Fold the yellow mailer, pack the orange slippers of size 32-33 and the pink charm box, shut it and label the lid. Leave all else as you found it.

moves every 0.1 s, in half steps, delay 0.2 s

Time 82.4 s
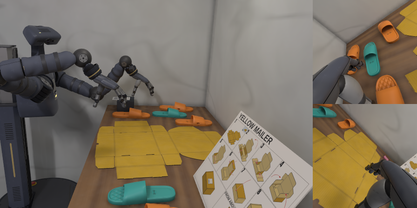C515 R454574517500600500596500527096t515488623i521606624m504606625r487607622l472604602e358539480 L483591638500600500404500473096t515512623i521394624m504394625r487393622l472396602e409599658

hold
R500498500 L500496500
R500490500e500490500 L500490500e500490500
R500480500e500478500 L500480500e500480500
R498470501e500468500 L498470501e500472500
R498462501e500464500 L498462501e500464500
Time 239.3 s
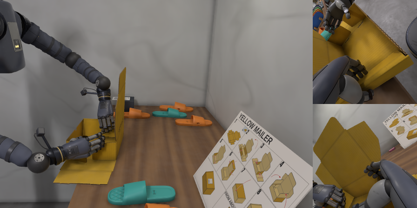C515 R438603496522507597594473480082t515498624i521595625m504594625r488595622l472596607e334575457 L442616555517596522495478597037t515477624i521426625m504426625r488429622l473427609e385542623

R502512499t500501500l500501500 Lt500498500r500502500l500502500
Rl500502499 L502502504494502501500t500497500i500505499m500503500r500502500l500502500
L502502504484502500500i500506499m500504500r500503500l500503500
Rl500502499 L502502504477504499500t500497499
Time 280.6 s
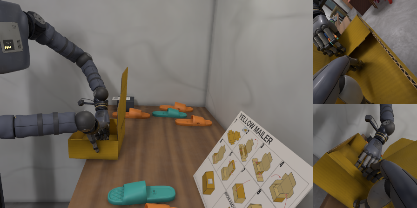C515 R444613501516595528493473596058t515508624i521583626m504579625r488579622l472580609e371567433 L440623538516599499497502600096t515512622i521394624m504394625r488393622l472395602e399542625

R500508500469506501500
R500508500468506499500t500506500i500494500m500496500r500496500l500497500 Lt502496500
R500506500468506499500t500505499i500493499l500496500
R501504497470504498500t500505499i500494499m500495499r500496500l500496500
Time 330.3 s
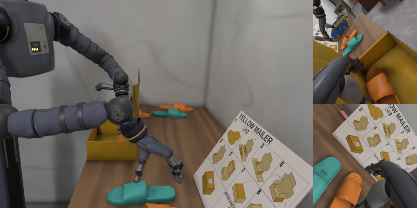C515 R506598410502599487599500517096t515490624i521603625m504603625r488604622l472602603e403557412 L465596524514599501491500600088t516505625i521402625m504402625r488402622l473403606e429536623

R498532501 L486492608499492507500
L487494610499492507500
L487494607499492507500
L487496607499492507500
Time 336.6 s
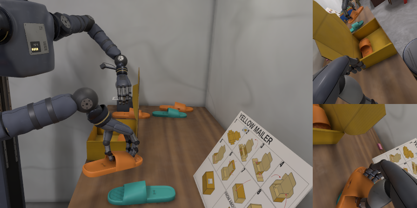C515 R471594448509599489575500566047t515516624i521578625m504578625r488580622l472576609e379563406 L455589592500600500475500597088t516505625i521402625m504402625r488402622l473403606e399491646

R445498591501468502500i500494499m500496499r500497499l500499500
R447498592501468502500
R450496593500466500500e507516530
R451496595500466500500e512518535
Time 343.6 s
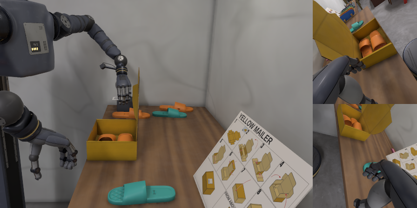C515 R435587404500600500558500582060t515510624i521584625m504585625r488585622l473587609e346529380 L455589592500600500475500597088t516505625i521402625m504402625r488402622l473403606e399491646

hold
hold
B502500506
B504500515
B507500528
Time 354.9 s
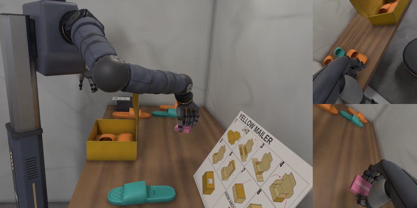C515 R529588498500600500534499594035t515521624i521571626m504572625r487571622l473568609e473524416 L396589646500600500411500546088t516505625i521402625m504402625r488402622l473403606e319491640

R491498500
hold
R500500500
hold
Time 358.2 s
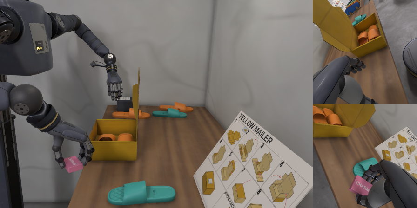C515 R443586417500600500579500561035t515521625i521571626m504571625r488571621l473568609e350523386 L436589613500600500460500592088t516505625i521402625m504402625r488402622l473403606e372491657

B474499516
R504502498 L506502499 B489500508
hold
hold
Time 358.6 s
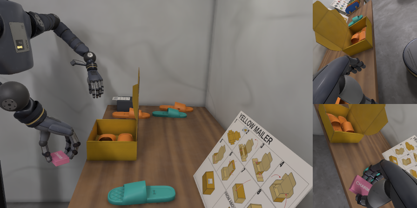C515 R432586424501600500574499567035t515521625i521571626m504571625r488571621l473568609e342523386 L409588618501600500453500588088t516505625i521402625m504402625r488402622l473403606e343491657

hold
R497498499500502500500
hold
hold
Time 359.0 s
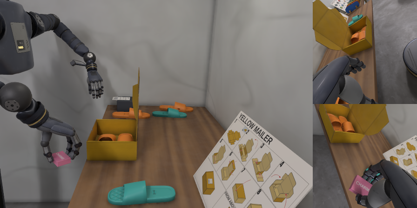C515 R434587424500600500574500567035t515521625i521571626m504571625r488571621l473568609e342523386 L412589618500600500453500588088t516505625i521402625m504402625r488402622l473403606e344491657

hold
R503502501
hold
R499498503500498500500
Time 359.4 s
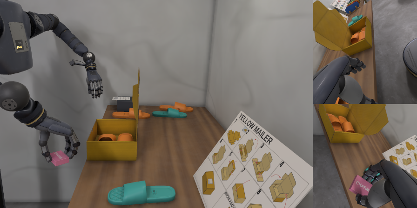C515 R433586424500600500575500566035t515521625i521571626m504571625r488571621l473568609e342523386 L411589618500600500453500588088t516505625i521402625m504402625r488402622l473403606e344491657

R503500526499492498500
R509504554499484498500
R515506574498478496500
R516506580498476496500e564488493
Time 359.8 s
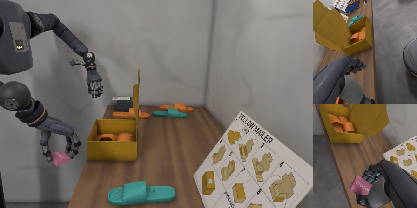C515 R433587427500600500572500569035t515521625i521571626m504571625r488571621l473568609e346522384 L411589618500600500453500588088t516505625i521402625m504402625r488402622l473403606e344491657

R513508586498474496500e550540512
R514508593498472496500e542584532
R514506602500468496500r499500500e549596544
R518506604499466494500
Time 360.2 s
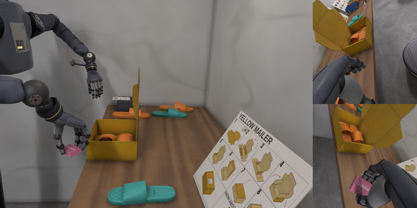C515 R437588442502600498560500580035t515521625i521571626m504571625r488571621l473568609e355523384 L411589618500600500453500588088t516505625i521402625m504402625r488402622l473403606e344491657

R519508606499464494500
R519508606499464494500
R517506602500464496500
R515506599500466496500
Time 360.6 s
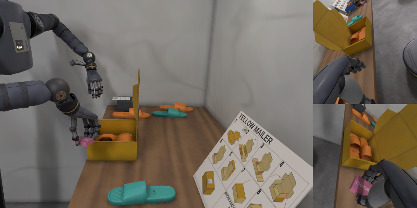C515 R440590464506600498538500592035t515521625i520571626m504571625r487572621l473568609e368543395 L411589618500600500453500588088t516505625i521402625m504402625r488402622l473403606e344491657

R515508599499468494500
R517508602500470496500
R516514601500470496500
R514524593500468496500
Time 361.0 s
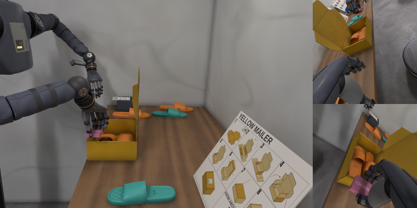C515 R444592486511599499513500599035t515521625i520571626m504571625r487572621l473568609e382554409 L411589618500600500453500588088t516505625i521402625m504402625r488402622l473403606e344491657

R511542571500476496500
R506564540501488497500
R501578515
R499578503
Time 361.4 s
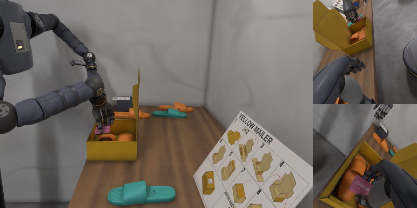C515 R448597506513599500492501600035t515521625i520571626m504571625r487572621l473568609e394559425 L411589618500600500453500588088t516505625i521402625m504402625r488402622l473403606e344491657

R499566498
R499550498
R500532500t500506499i500497499m500498499
Rt499500500i500499500m500499500
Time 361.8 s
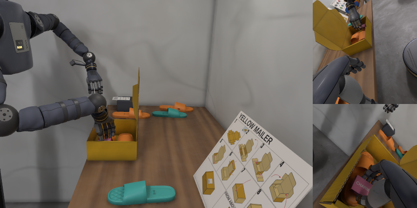C515 R448613508514599501490500600035t515521625i520571626m504571625r487572621l473568609e391563429 L411589618500600500453500588088t516505625i521402625m504402625r488402622l473403606e344491657

R499502498t500498500i500502500m500501500r500502500l500502500
R499500498t500498500i500503500m500503500r500503500l500503500
Rt500497500i500504500m500504500r500505500l500505500
Rt500495500i500506500m500506500r500505500l500510500
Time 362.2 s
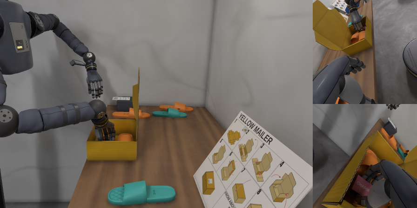C515 R448617508514599501490500600038t514519625i521572626m504572625r487572621l473568609e391564430 L411589618500600500453500588088t516505625i521402625m504402625r488402622l473403606e344491657

Rt501497500m500504500l500510500
hold
hold
hold
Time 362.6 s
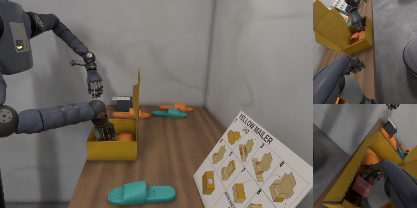C515 R448617508514599501490500600048t515515625i521578626m504578625r487578621l473578609e391564429 L411589618500600500453500588088t516505625i521402625m504402625r488402622l473403606e344491657

Rr501501500
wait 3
R500474500 L508492489500498500500t500507499i499495500m500492500r500492500l500493496
R500444500 L517482477500496500500
R501424497 L526472463499494498500t500505499i500494499
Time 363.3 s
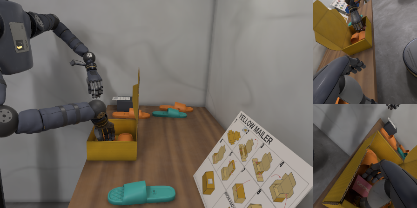C515 R448617508514599501490500600049t515515625i521579626m504578625r488579621l473581609e391564429 L411589618500600500453500588089t515505625i521402625m504402625r488401622l473403606e344491657

R501416493t500496500i500504500m500504500r500504500l500505500 L533464455499492498500l499495497
R502418492501500497500t500488500i500512500m500513500r500513500l500510499e514484488 L537460450497492499500
R503426494501498493500t500480500i500520500m500520500r500517500l500515497 L538460448497492499500
R502450499500492484500t500478498i500519499m500522500r500522500l500516494 L539460447499492498500
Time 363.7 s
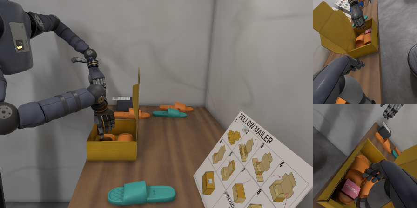C515 R449598507515599502490500600059t515510625i521584626m504584625r488584622l473586609e394560425 L418581608501600499448501586096t515512623i521396625m504394625r488394622l473399604e345493658

R501472506500484475500t500485498m500515500 L539460450499492498500
R500484509502482470500i500507499l499507496 L538458448497492499500
R502484512501482468500 L538458448497492499500
R502484512501482468500r500501500l500501499 L538460448500490500500
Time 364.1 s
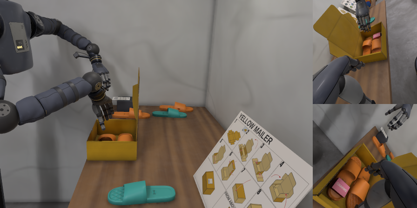C515 R449591508528596503483502598096t515489623i521603625m504605626r488605622l472602604e394558424 L425574598502600499444502583096t515512623i521396625m504394625r488394622l473399604e349498658

R503484514501482468500l500501500 L538460448499490498500
R503488514498482467500 L539460450497490499500
R503488514496482468500 L538460448497490499500
R503488514495482469500 L538460448499492498500
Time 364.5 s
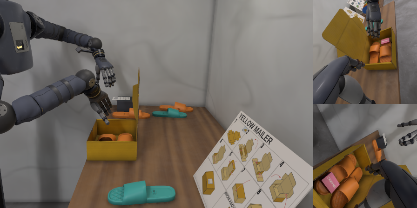C515 R451587511550586509471507595096t515488623i521604625m504606626r488607622l472605602e393558422 L433565587502600498439503579096t515512623i521396625m504394625r488394622l473399604e356507657

R502488512492482468500 L538460448499492498500
R504488512492482468500 L538460448499492498500
R504488512493482470500 L538460448499490498500
R504488512491482471500 L538460448497490499500
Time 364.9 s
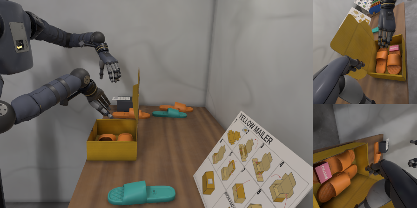C515 R453583514570571513460523589096t515488623i521604625m504606626r488607622l472604602e393558421 L443555574503600497433504574096t515512623i521395625m504394625r488394622l473399604e372519652

R504490512490482469500 L538460448497492499500
R504488512492482468500 L539460450499492498500
R504490512492482468500 L538460448499490498500
R504490512490482469500 L538460448499492498500
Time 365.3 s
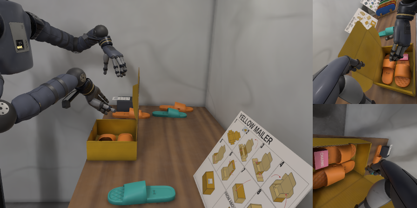C515 R454581517581556518456537582096t515488623i521604625m504606626r488607622l472604602e393557421 L450548564504600496429506570096t515512623i521395625m504394625r488394622l473399604e383523646

R506490511490482469500e499500498 L538460448499492498500e566492458
R506488511491482471500 L536458449499492498500
R505488513487482473500 L536458449499492498500
R506486515485482472500 L538460448499492498500
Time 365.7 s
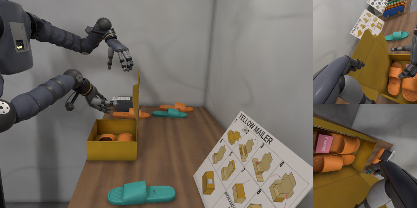C515 R455578519589538526456553573096t515488623i521604625m504606626r488607622l472604602e394557420 L458539553505600496424507565096t515512623i521395625m504394625r488394622l473399604e398523636

R508484514483482473500 L539462450499492498500
R509486513481482474500 L543466454499492498500
R509488513481482474500 L550474462499492498500
R510492510483482473500 L559494479
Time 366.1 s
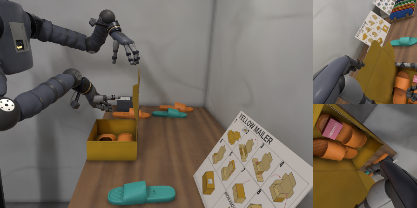C515 R457574523591523534460569560096t515488623i521604625m504606626r488607622l472604602e396555421 L466530542506600495420508560096t515512623i521395625m504394625r488394622l473399604e411520625

R516492512484484475500 L560514497
R532496521489490483500 L543532504
R550496530494496494500 L522542504
R555500530499498498500 L508540502
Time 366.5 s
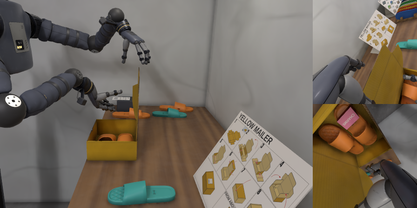C515 R460572526589511543468583545096t515488623i521604625m504606626r488607622l472604602e400553422 L478530538506600495419508558096t515512623i521395625m504394625r488394622l473399604e417518617

R547502524 L501532502
R527504513e510502519 L497520499
L497506499
hold
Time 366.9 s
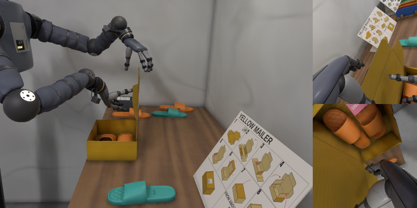C515 R471572531589510544469584544096t515488623i521604625m504606626r488607622l472604602e407551428 L480538538507600495419508558096t515512623i521395625m504394625r488394622l473399604e416522616

hold
hold
hold
hold
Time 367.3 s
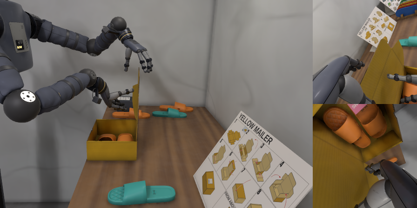C515 R471572531589510544469584544096t515488623i521604625m504606626r488607622l472604602e407552429 L480539538507600495419508558096t515512623i521395625m504394625r488394622l473399604e416523617

L501498502
hold
L500500500
hold
hold
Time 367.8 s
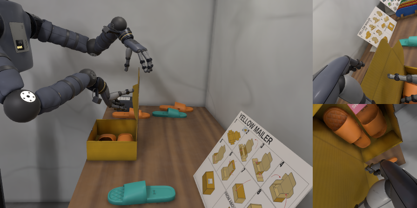C515 R471572531589510544469584544096t515488623i521604625m504606626r488607622l472604602e407552429 L480539538507600495419508558096t515512623i521395625m504394625r488394622l473399604e416523617

R497500499 L478502496
R496502497 L456506494
R495502498 L447508495
R495502498 L449508494
R497504499 L449510494
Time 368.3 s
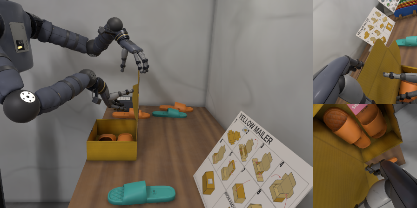C515 R471573531589510544469584544096t515488623i521604625m504606626r488607622l472604602e407552429 L474539538507600495419509558096t515512623i521395625m504394625r488394622l473399604e414524618

R499506498 L451514494
R502506499 L452520496i500499500
R502506499 L451530494e483512514
R504508500 L456540494501500502500
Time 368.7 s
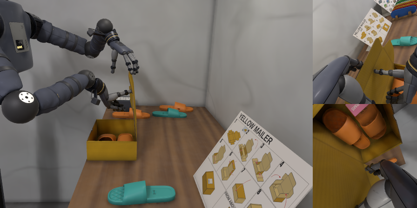C515 R470573531589510544469584544096t514487622i521604625m504606626r488607622l472604602e406552428 L464541537508600495419509558096t515512623i520393624m504394625r488394622l473399604e411526621

R506508499t503503501 L461548496i502504502
R507508501499498503500 L470552496i503507503
R502508499t505505502 L479550495i503508503
R478508496 L490534499i503507503
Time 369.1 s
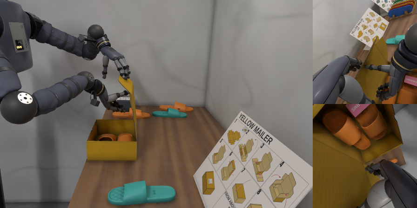C515 R470574531589509544469584544096t513485622i521604625m504606626r488607622l472604602e406553428 L454549536509599494418510557096t515512623i520389622m504394625r488394622l473399604e407530624

R448510492t504504502 Li502506502
R423516476t501501501
R410522460t499499500 L500506500i499504501
R410526447t498498499 Li498503501
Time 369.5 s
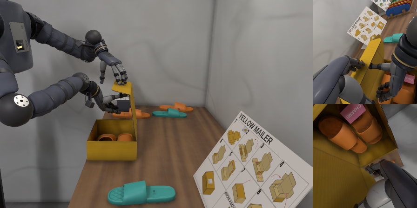C515 R460577529589510545468584544096t517490624i521604625m504606626r488607622l472604602e400555424 L452553536508600494419510557096t515512623i523396625m504394625r488394622l473399604e404533625

R418528442 Li498502501
R439536455
R462546473 L505506502i498501500
R484550488 L518518504
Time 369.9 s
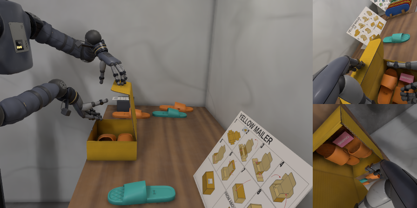C515 R444582518589510545468584544096t515488623i521604625m504606626r488607622l472604602e388555415 L452553535508600494419510558096t515512623i522396625m504394625r488394622l473399604e404533625

R495548496 L528532505i498500500
R501530502 L528544505
L522550504i499497499
L520552503i501497499
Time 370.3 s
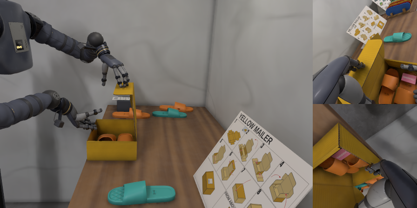C515 R440592516589510545468584544096t515488623i521604625m504606626r488607622l472604602e381557412 L455556536508599494419510558096t515512623i520398625m505393624r488394622l473399604e404534625

R504500498 L516548500
L507508501r499505502
R504496498 L495460503r499505502
R502472499e501498497 L491416516
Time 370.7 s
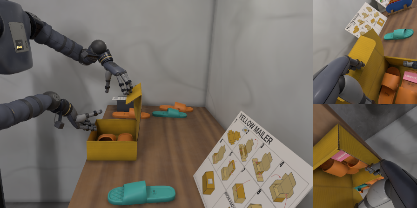C515 R440593516589510545468584544096t515488623i521604625m504606626r488607622l472604602e381557412 L458563536508600495419510558096t515512623i521396625m504394625r488391621l473399604e402537624

R502450492499500503500t500508502i500496501m500496500r500496500l500497502e511484487 L492398532500504500500t500497501i500504501m500504500r499505500l499505502
R508446457503500519500t500515502i500488501m500488500r500488500l500491505 L499420553501520490500t500489501i500512501m500512500r500511499l499511505
R518450424507498535500t500514501r500488500 L505458568506538481500t500489501m500512500r500510499l500512504
R524462414508498539500i501493499m500489500r500488500l501491504 L509484568505542479500t499488500i500508499m500512500r500511500l500513502
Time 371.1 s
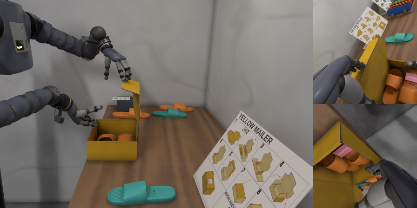C515 R441586514588513545466583544095t515492624i521600626m504603625r488604622l472602603e382556411 L457547540509599495421510560096t515510624i521400626m504397625r487398622l473403606e405530627

R524474419507498537500i500493499m500488500r500488500l501490503 L509494559503538480500t499489500i500507499m500512500r500513500l500510500
R524480423507498535500i500490500m500488500r500488500l500489502 L507500555502536483500t500488500i500510500m500512500r500512500l499506499
R531478427506500533500t500502498i500489500m500488500r500488500l500488501 L509502554502534483500t500489500i500511500m500512500r500511500
R539478433506500533500t500509500i500495500m500495500r500495500l500496500 L510506552504532482500t500491500i500505500m500505500r500505500
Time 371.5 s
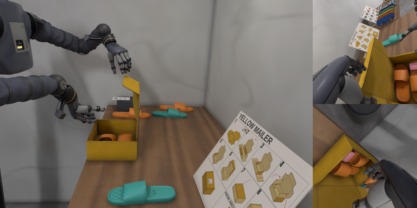C515 R445579497581534548444568547067t515505625i521588626m504587626r488587622l473589609e387533396 L459543554522597493444518581066t515494625i521413626m504414625r487414622l473421610e394524639

R542478439506498533500t500511500i500496500m500495500r500496500l500497500e497476490 L509508550505532484500t500497500i500505500m500504500r500504500
R547478440507498535500t500501500m500498500l500498500e497504499 L510510552504534482500t500502500i500501500m499500500
R565474431509498543500t499500500i500497500e517516514 L512516564504542478500t500497500i500504500m500502500
R585468427511498549500t500501500m500499500 L514522577505550475500t500498500i500502500m500501500
